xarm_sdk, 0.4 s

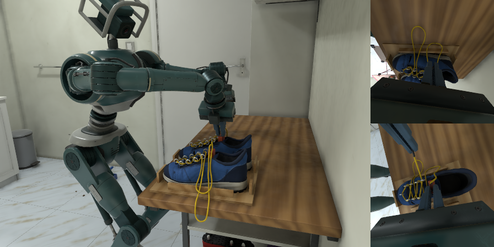R 528 -105 140, -1 47 -88, 100 1 0, 7. L 499 11 144, 21 -33 -92, 98 1 22, 4. Base. Camera 802 -1015 435, -39 88 -27, 92 40 -3
right.set_servo_cartesian([528.4, -104.8, 140.0, -179.7, -28.3, 90.6])
right.set_gripper_position(57)
left.set_servo_cartesian([499.1, 10.9, 143.5, 166.8, 19.2, 86.2])
left.set_gripper_position(29)
base.move(0.0, 0.0, 0.0)

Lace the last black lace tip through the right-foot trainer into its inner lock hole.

right.set_servo_cartesian([527.4, -103.2, 132.3, -179.3, -28.1, 90.5])
right.set_gripper_position(67)
left.set_servo_cartesian([503.8, 89.9, 164.0, 167.1, 19.2, 86.3])
left.set_gripper_position(1)
